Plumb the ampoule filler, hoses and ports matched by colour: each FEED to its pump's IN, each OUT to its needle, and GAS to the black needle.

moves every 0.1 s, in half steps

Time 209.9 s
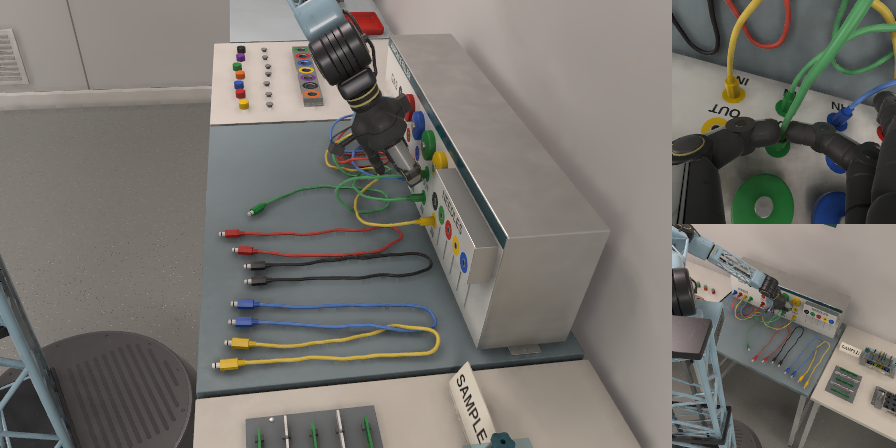C538 R537655486550587498474517595002t500485657i530597675m500511660r470601674e444536567

Ri500497501
Rr500497501
Rr500499500
Rr500499500e511482494
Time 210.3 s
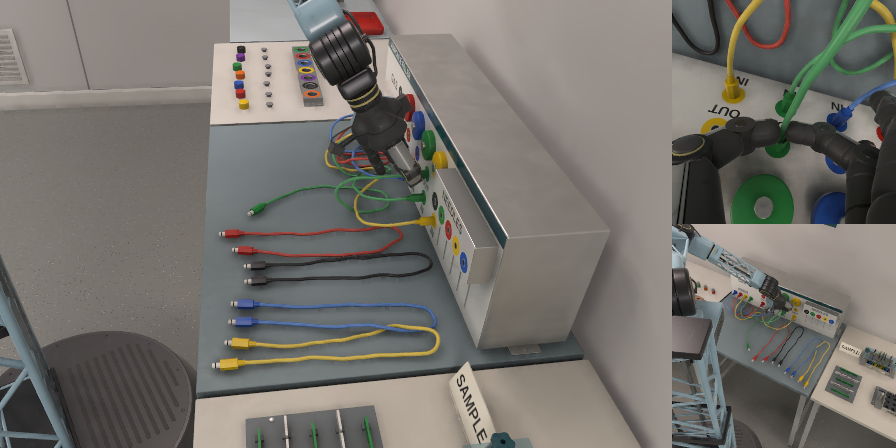C538 R537655486550587498474517595002t500485657i530594676m500511660r470597676e444536566

Rr500498501e526456485
Re531448480
Re530448478
Re530450476
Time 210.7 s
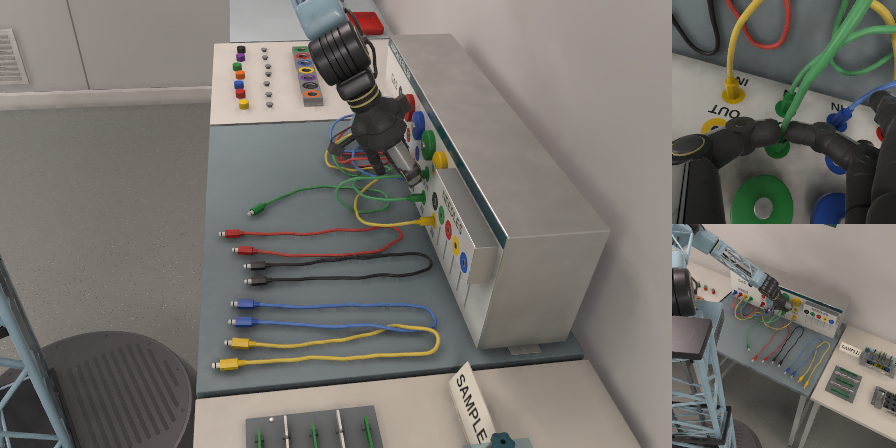C538 R537656486550587498474517595002t500485657i530594676m500510660r470595676e449526563

Re530450474
R500500498e529452472
Re531452468
Re530456466
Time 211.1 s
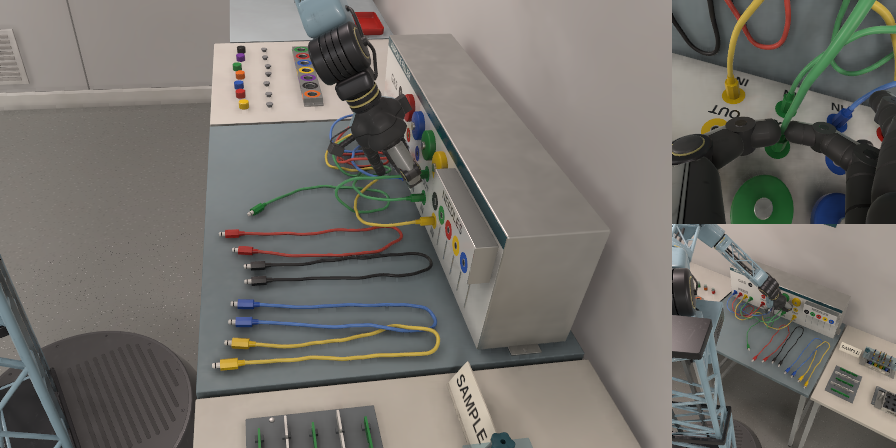C538 R537656486550587498474517595002t500485657i530594676m500510660r470595677e456516556

Re528458466
Re526460467
Re526462465
Re524464465
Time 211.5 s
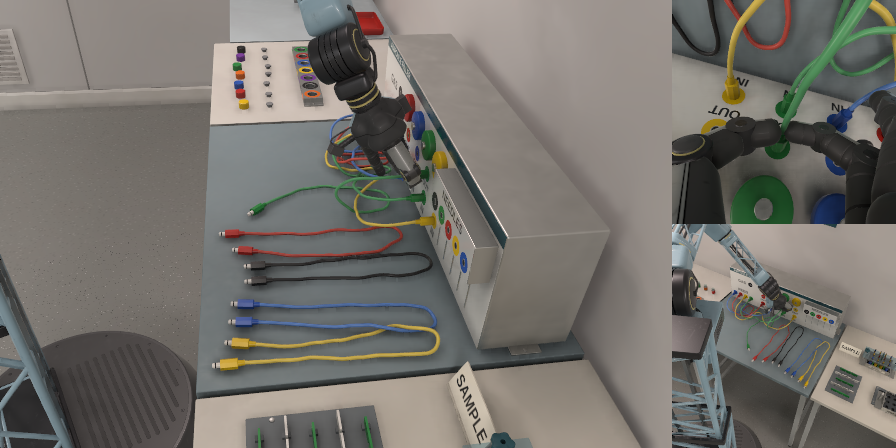C538 R537656486550587498474517595002t500485657i530594676m500510660r470595677e461507549

Re524466463
Re522468463
Re523468459
Re521470461
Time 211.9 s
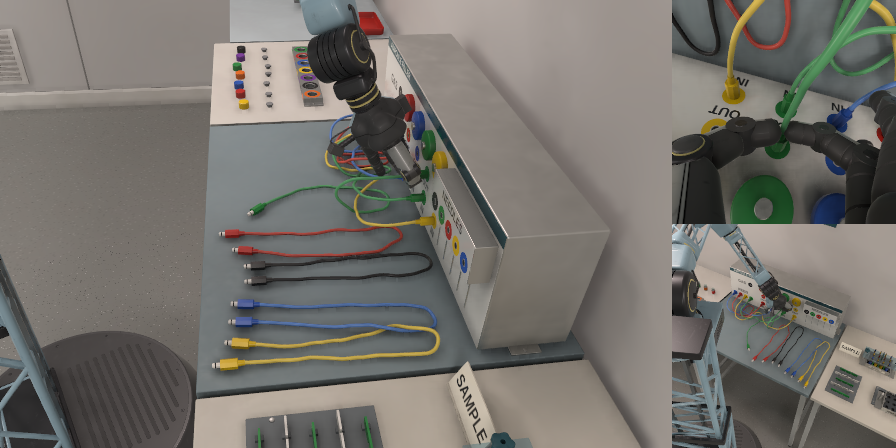C538 R537656486550587498474517595002t500485657i530594676m500511660r470595677e466500542

Re520474464
Re518474464
Rt500501499i500508496m500497498r500508496
R500498498t500494500i500517491m500506499r500520488e506492487
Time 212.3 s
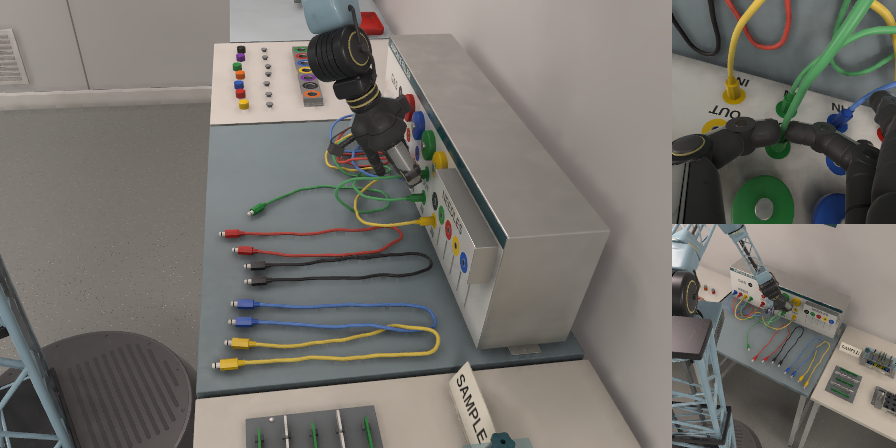C538 R537656486550587498474517595002t500485657i530596676m500511660r470596676e469496535

Rt500490500i500525485m500512500r500520488e503494493
Rt500490501i500517489m500512501r500516489
R500500500i500515489m500509501r500514489
Rm500504500
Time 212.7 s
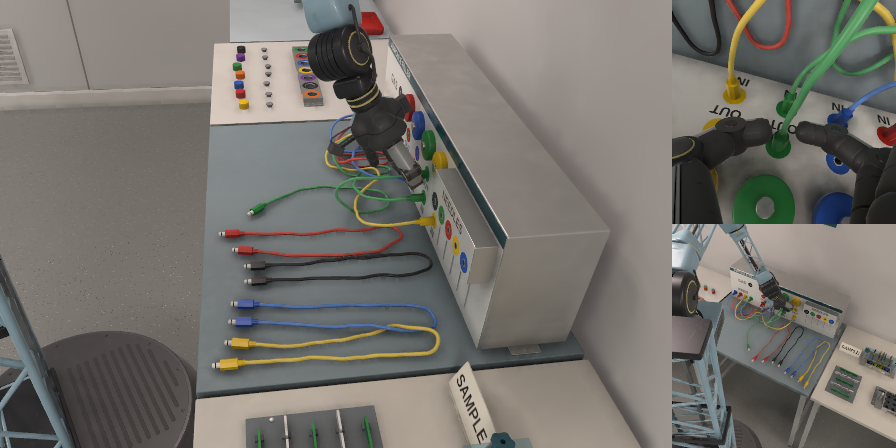C538 R537655486550587498474517595023t500476658i530619662m500522660r470618662e470495535

Rt500499500m500501500
hold
hold
R498498500
R492484500
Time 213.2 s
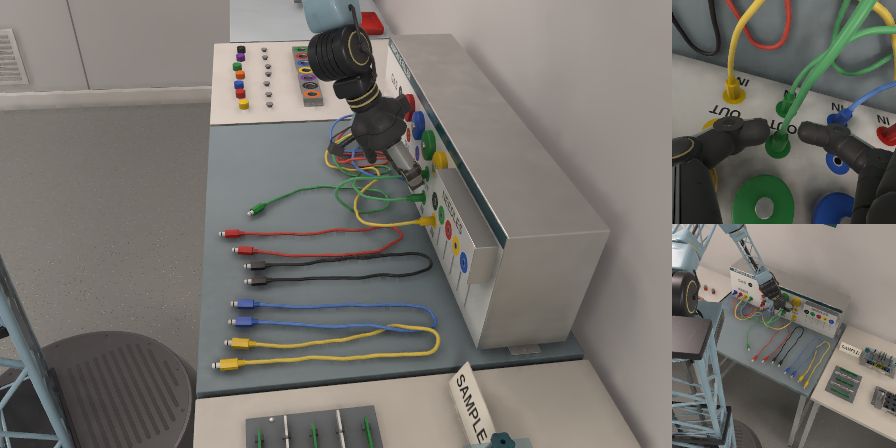C538 R537655486550587498474517595026t500474658i530624657m500523660r470624657e470495535

R482466499
R464442503
R452422505502504500500
R443412509511524506500e464400501
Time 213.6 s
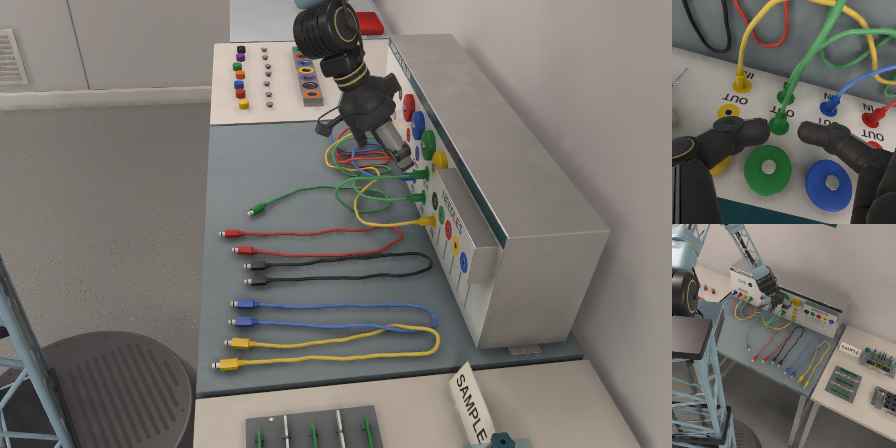C538 R530643486550587498475516595026t500474658i530624657m500523660r470624657e465484537

R437416510523546514500e467386476
R439440513532560518500e484384438
R443464519534568520500e501394398
R447478522532576520500e510408380
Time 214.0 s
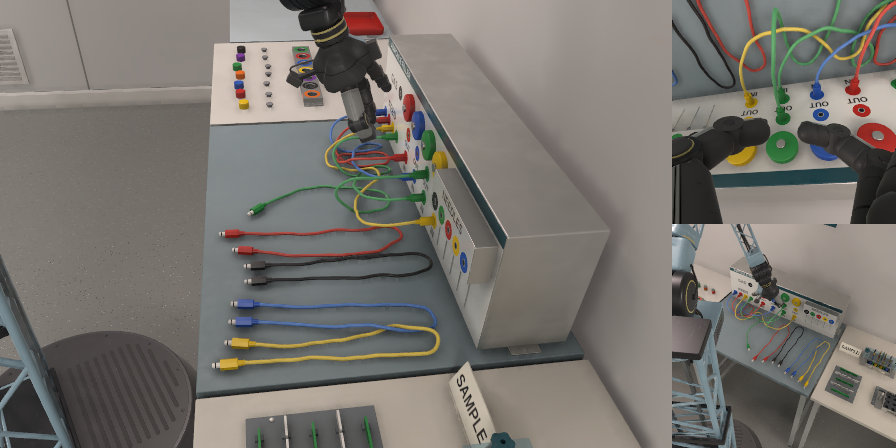C538 R516630489539592498516495599026t500474658i530624657m500523660r470624657e460460526

R448488524531580523500e515428375
R446496526529582525500
R450500528527584525500
R452504527523584524500
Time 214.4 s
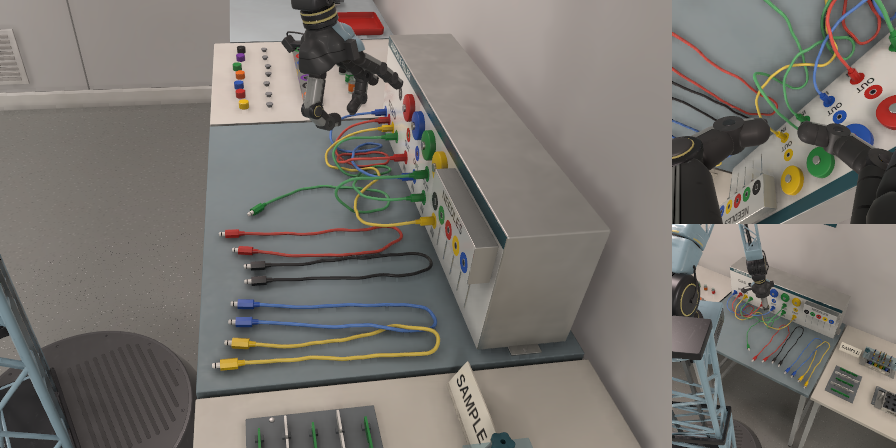C538 R504629495523597499571484568026t500474658i530624657m500523660r470624657e463449504

R454506525519584525500
R452506527515586524500r500501500
R454506527511586524500
R456506525507586525500
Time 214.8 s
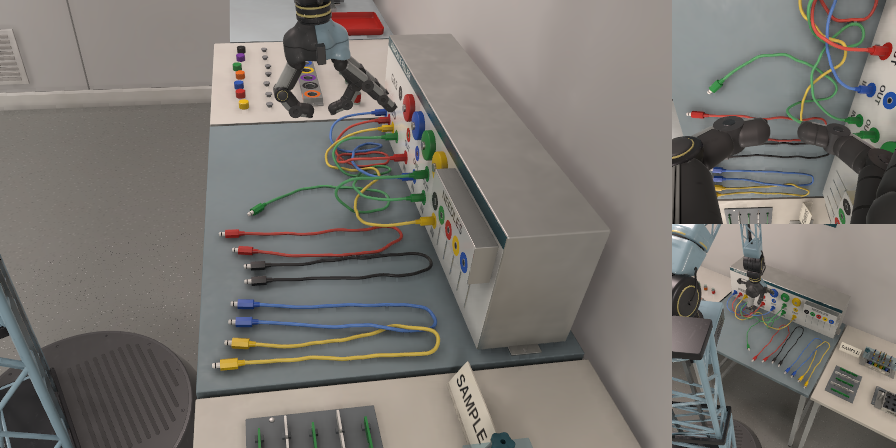C538 R494630501506600500599495509026t500474658i530624657m500523660r470625656e465448495

R456506525502586524500
R454510525499584525500
R452514525496584523500
R454518525490584524500
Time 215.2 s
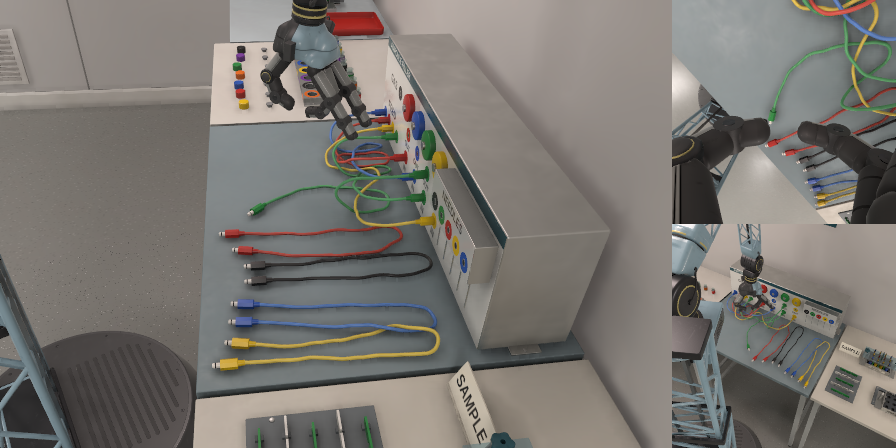C538 R483632506488599501583511446026t500474658i530624657m500523660r470625657e466450499

R456522525486582525500
R458532524484582523500
R460542524480582524500e512556555
R461556520476580525500
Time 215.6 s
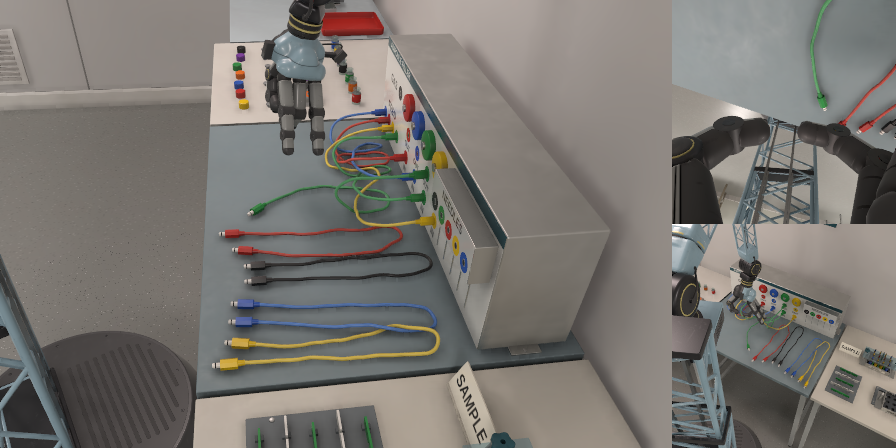C538 R473639511471596503531512406026t500474658i530624657m500523660r470625657e467460511

R466568516474576525500
R470582516477560519500
R474592513484538511500
R479580510493518505500
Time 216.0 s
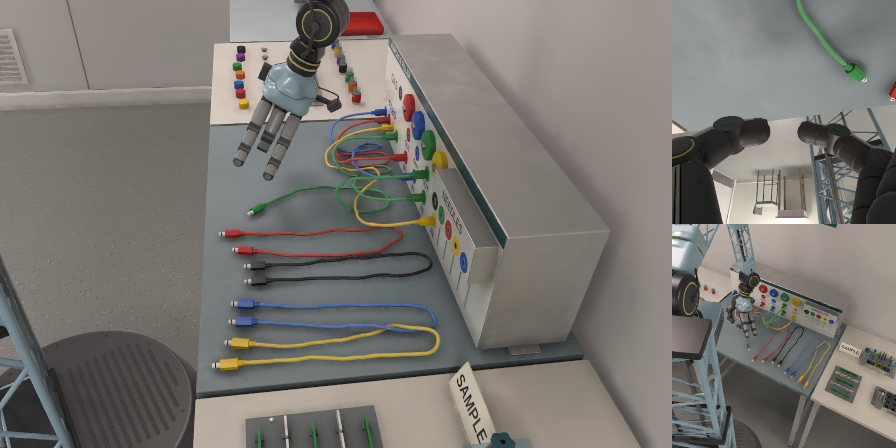C538 R466656515458591503485496401026t500474658i530624657m500523660r470625657e472480523

R485558507
R491530504
hold
hold
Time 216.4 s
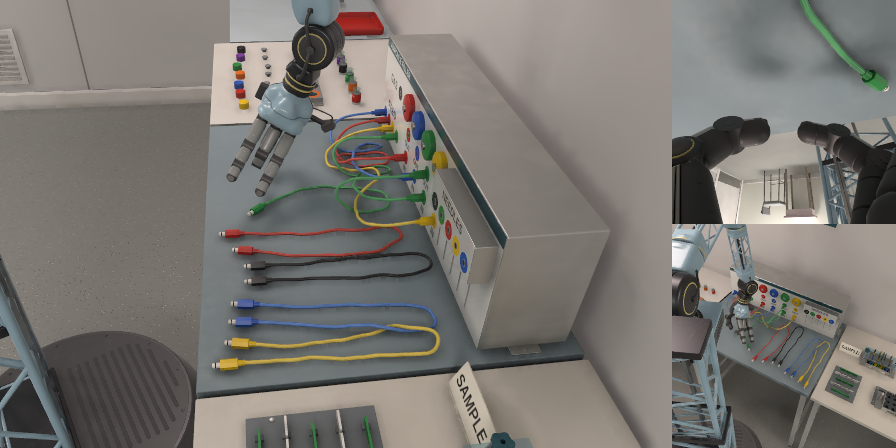C538 R464664516457590503483496402026t500474658i530624657m500523660r470625657e474488523

R506500487500490498500
R509500472501476496500
R511500461501460494500
R514498453501444494500
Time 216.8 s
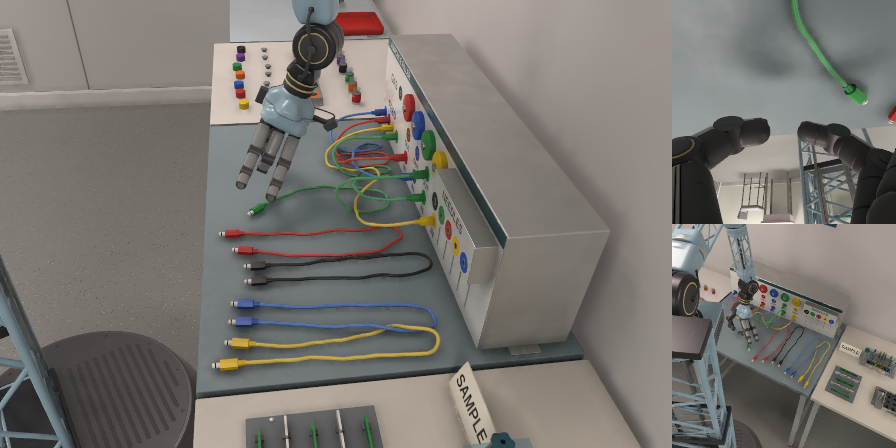C538 R466664510460592497500497400026t500474658i530624657m500523660r470625657e473487524

R515498448499430494500
R514500446497422496500
R514500446496424501500
R513500451495434505500
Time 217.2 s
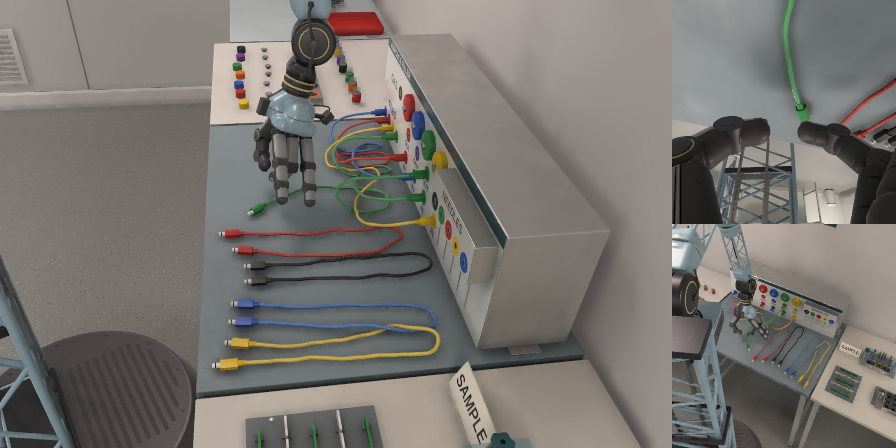C538 R469664498469592477552496415026t500475658i530624657m500523660r470625657e469488532

R512500457493450505500
R510500466494466503500
R507498480496482501500
R502498491498494500500
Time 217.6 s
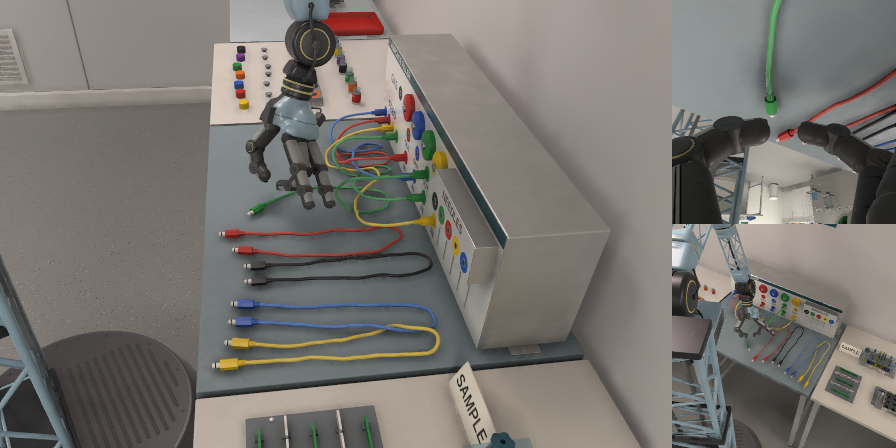C538 R471664491474591467574496432026t500475658i530624657m500523660r470625657e467490537

hold
hold
R490518500500498500500
R478538500498496500500
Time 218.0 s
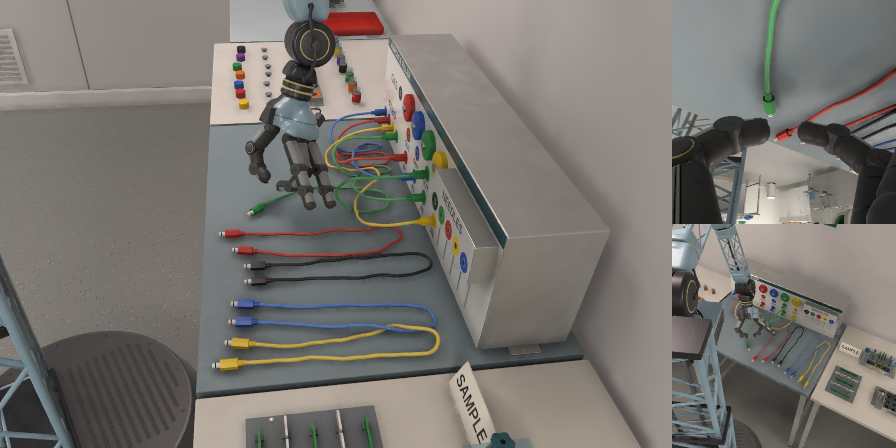C538 R471665491474591466574496433026t500475658i530624657m500523660r470625657e467491538

R471552499498494500500
R471556499500492500500
R479548496
R489534496
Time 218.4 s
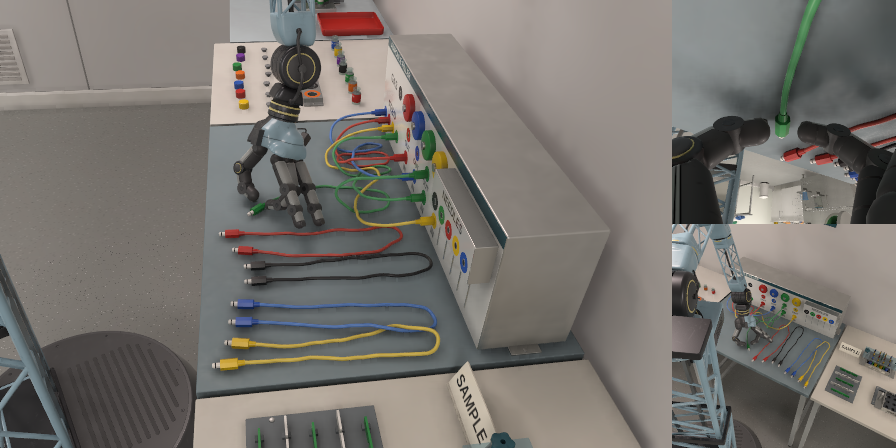C538 R465677490475590464577496437026t500475658i530624657m500523660r470625657e467503541

R498516498500500500500
hold
Ri500499500
hold
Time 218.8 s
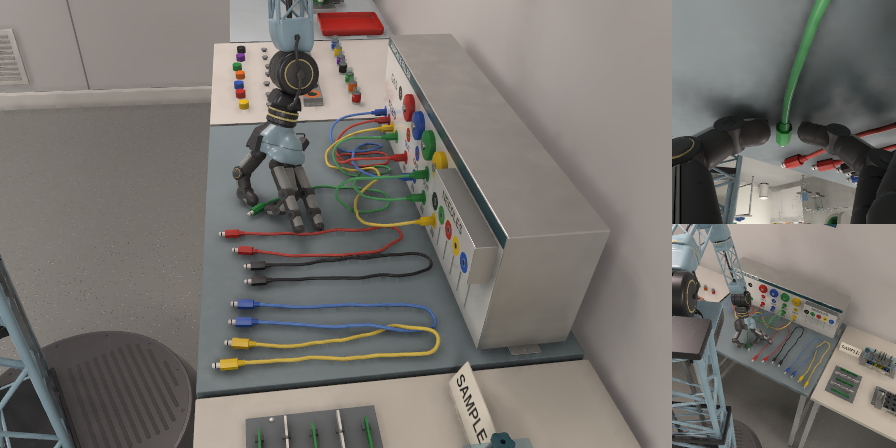C538 R465678490476590464577495437025t500475657i530626656m500523660r470625657e467504541

Rt500501501i500499501m500498500
R500502500t500504501m500495500
R500504498
Rt500504501m500495500
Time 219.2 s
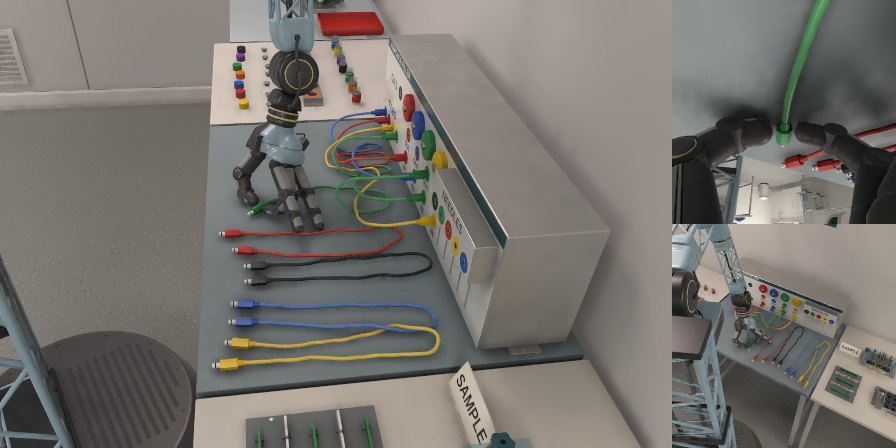C538 R465678490476590464577496437019t500477657i530626655m500520660r470625657e467504541

R502504498t500503501m500495500
Rm500495500
Rt500503501m500495500
Rt500502499i500498502m500494497r500499501
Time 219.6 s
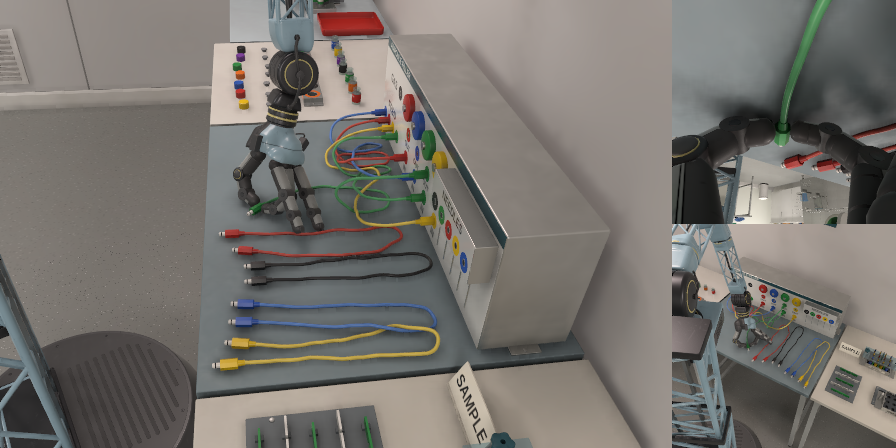C538 R465678490476590464577496437013t500480657i530626656m500516661r470625657e467504541

Rt500511493i500494505m500480487r500496504
R502500498t500519488i500493506m500469476r500493506
R500492498t500521486i500492507m500467474r500491507
R498482500t500523486i500493506m500465474r500490507
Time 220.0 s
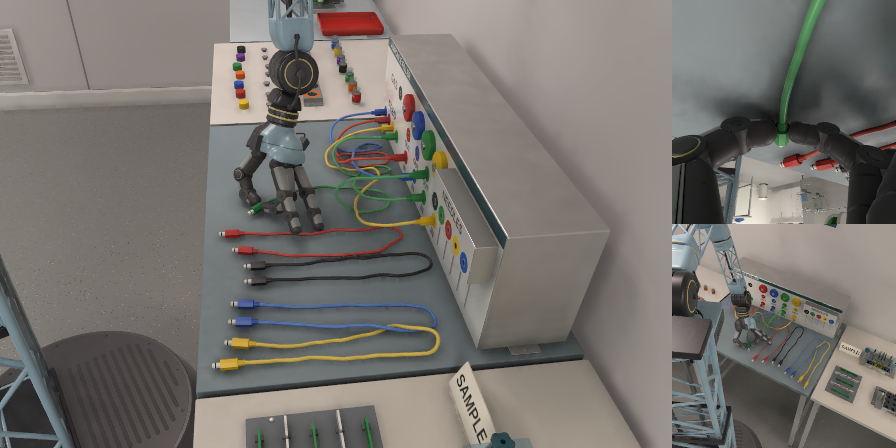C538 R465678490476590464577495437009t500481657i530623659m500514659r470617664e467504541

R500476500i500492506r500493505
R500482500t500520488i500492506m500468477r500496502
Rt500517490i500492506m500472481r500497502
Rt500513492i500492505m500477485r500498501
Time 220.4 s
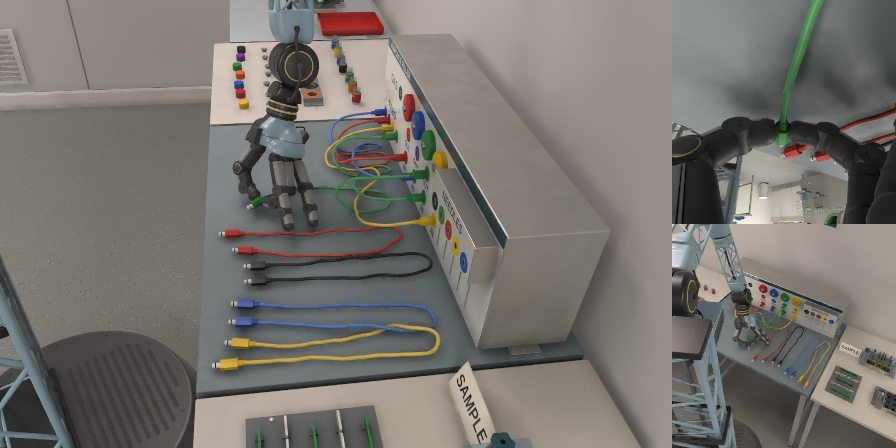C538 R465674490476590464577496437009t500482657i530613666m500514660r470603673e467500541

Rt500510494i500492505m500482489
R500496498i500492505r500503498
R500478498i500492505r500506496
R497452496i500492505r500507495
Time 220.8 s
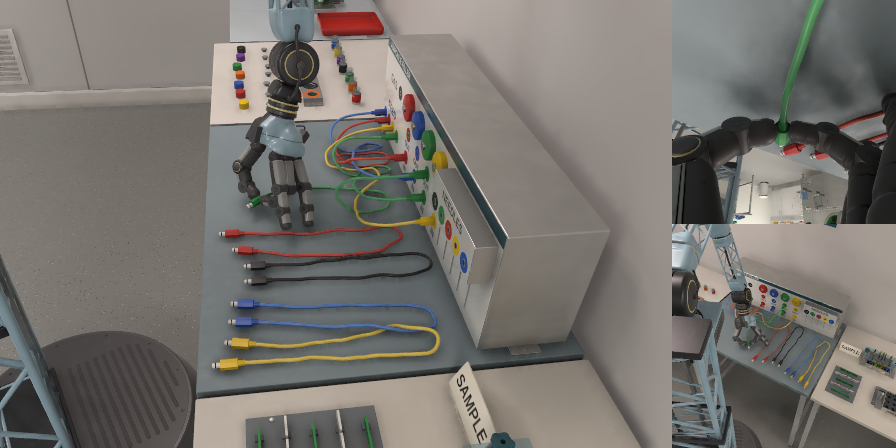C538 R465672490476590464577496437009t500481657i530603672m500514660r470600675e466498541

R495422493
R492400491502498500500
R492396489509482502500t500512494i500500499m500480488r500507496
R493398487515466503500t500514492i500501499m500477485
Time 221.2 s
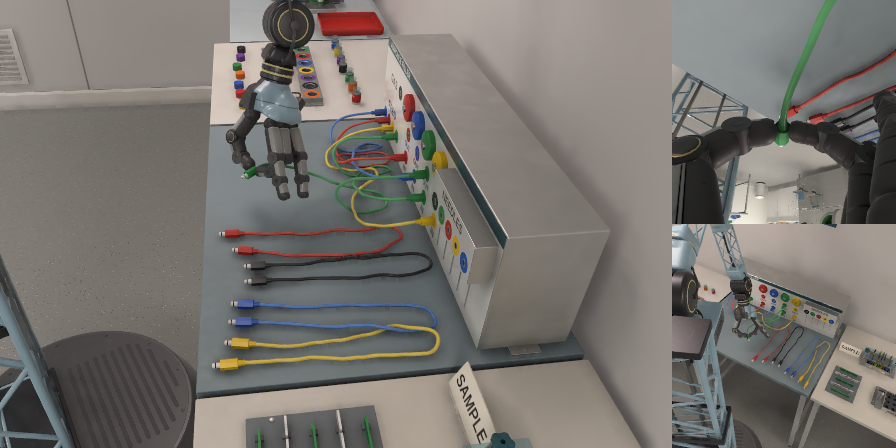C538 R463653488478591466581498441009t500481657i530598676m500514660r470601674e463478537

R502404479519452505500t500517489i500501499m500472480
R514412469525438503500t500520488i500497501m500469477
R529426460527430503500t500522485i500497501m500465472
R540450454524430499500i500497501
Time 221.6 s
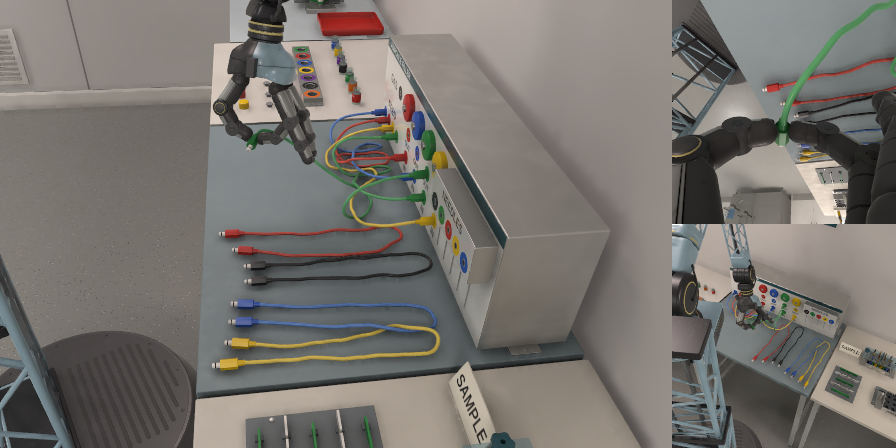C538 R467634482489596475598506483009t500482657i530596676m500514660r470607671e461454518

R546470453520432498500t500522485
R552484454517428495500
R556492451517424491500
R557494447514422489500
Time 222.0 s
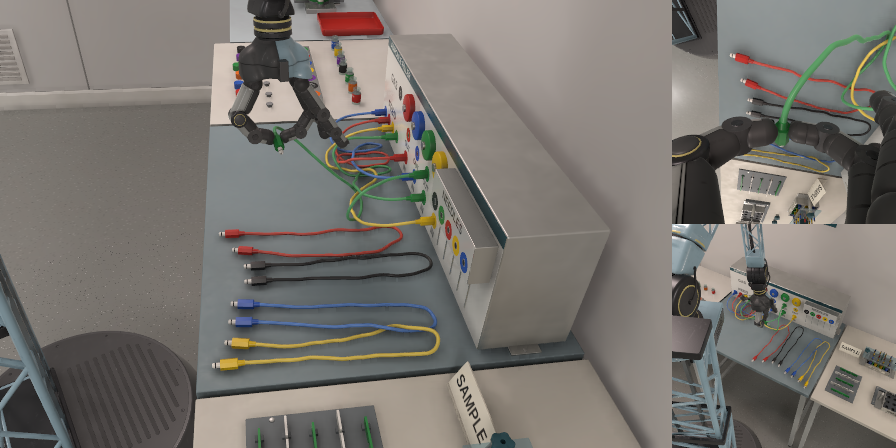C538 R478629472504599487592502539009t500482657i530595676m500514660r470607671e464447495

R561494444514418485500
R565496443508414480500
R564496441506414477500
R566496441501416475500
